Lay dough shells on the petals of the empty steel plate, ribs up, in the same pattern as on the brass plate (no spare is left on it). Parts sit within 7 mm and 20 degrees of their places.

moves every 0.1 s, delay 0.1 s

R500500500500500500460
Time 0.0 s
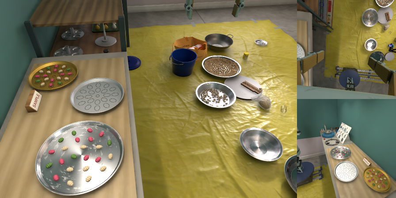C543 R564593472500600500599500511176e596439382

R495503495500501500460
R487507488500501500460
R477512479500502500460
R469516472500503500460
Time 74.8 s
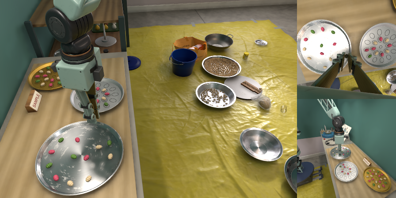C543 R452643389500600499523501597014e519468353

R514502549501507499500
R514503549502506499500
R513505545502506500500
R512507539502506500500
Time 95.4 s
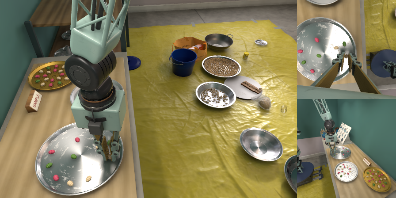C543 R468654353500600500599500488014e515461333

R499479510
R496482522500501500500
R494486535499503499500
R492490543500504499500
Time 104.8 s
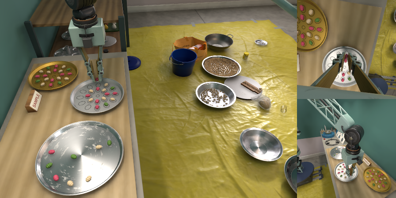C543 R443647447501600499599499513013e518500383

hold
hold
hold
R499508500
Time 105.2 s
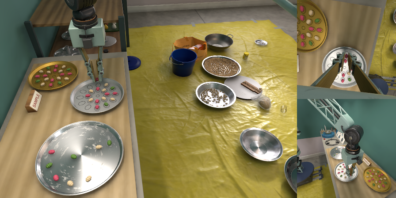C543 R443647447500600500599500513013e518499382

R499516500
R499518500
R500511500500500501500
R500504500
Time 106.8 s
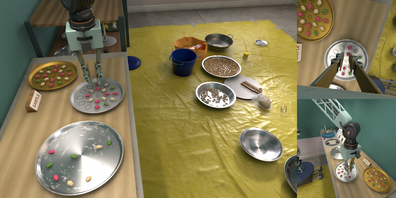C543 R442644433499600501596501527022e517489374

R498497450499485499500
R498499449499485499500
R498500449499485499500
R497499449498484499500
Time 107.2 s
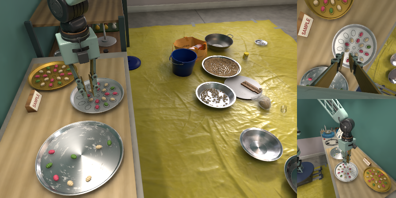C543 R441643411499600502587500549022e515480361

R498500450498485499500
R499500450499485499500
R498500449499485499500
R498500450498485499500
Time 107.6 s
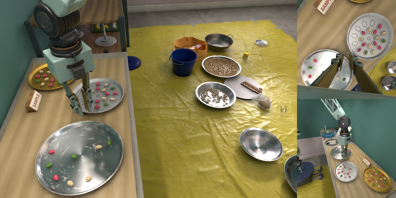C543 R440643389499600502574499568022e512474349

R498500450498485499500
R498501449499485499500
R498502449499485500500
R498504454498486500500
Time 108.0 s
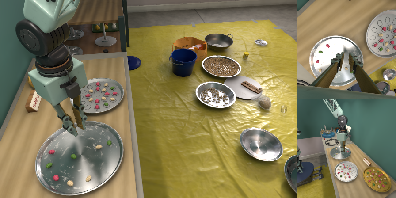C543 R439644367500600502556499583022e510469336

R498507460498488499500
R499510471498491499500
R499509481499494500500
R500505492
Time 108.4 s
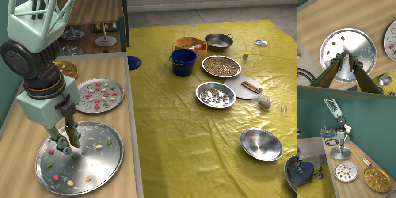C543 R438647354500600501544499590022e507469329

hold
hold
hold
R500509500
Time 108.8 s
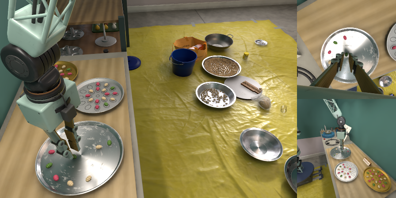C543 R438647353500600501543500590022e507469329

R500516500
R500516500
R500510500
R500506500
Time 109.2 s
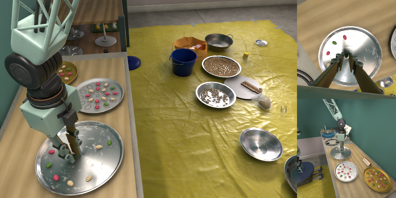C543 R438653353500600500544500590022e504473330

R500504500
hold
R500500500500500500492
hold
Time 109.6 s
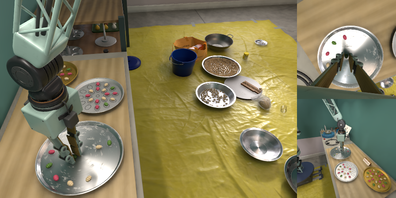C543 R438654353500600500544500590022e504474330

hold
hold
R500498500
R500491500
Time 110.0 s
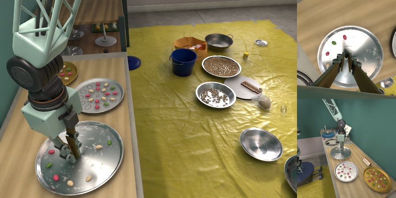C543 R438654353500600500544500590014e504474330

R500483502
R500480512500501500500
R498481524500503500500
R498485538499506500500
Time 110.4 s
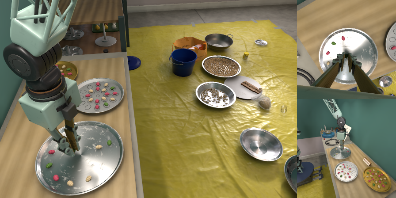C543 R438647356500600501545500590014e506470330

R497490547499507500500
R497496553500508499500
R497498555501508500500
R497499555501508500500
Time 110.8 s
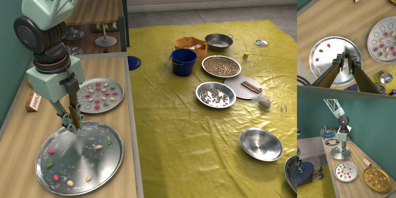C543 R437643379500600499555500583014e510473344

R497501556501508500500
R496501556501508501500
R497501555502508501500
R497500555502508501500
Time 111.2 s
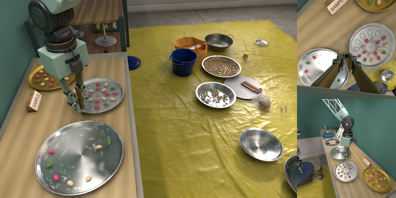C543 R436643404501600499565501576014e512482358

R497501555502508501500
R497502556502508501500
R496503554502508501500
R496506551502508501500
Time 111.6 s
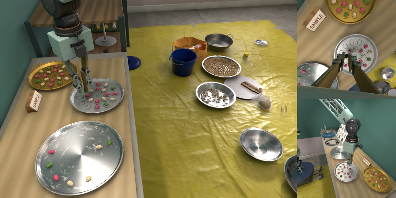C543 R434643428500600499574501567014e513493371

R497508545502507501500
R498510533502505501500
R499509520502503501500
R499506509
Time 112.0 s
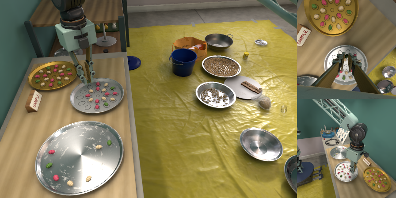C543 R434647442500600499579501561014e513502379

hold
R499500499501500500500
hold
R500501500
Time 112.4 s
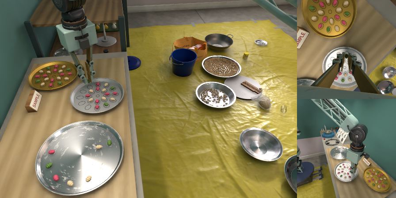C543 R434647443500600500579500561014e513503380

hold
R500500500
hold
hold
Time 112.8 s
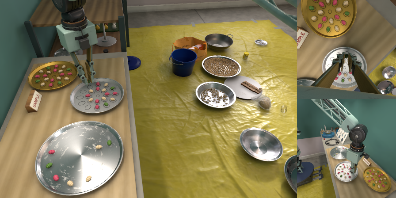C543 R434647443500600500579500561014e513503380

hold
R500508500
R500516500
R500517500
R500510499
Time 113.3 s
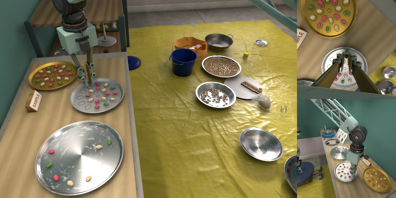C543 R434651443500600500579500561014e513505380

R500504500
R500503500500500500508
hold
hold
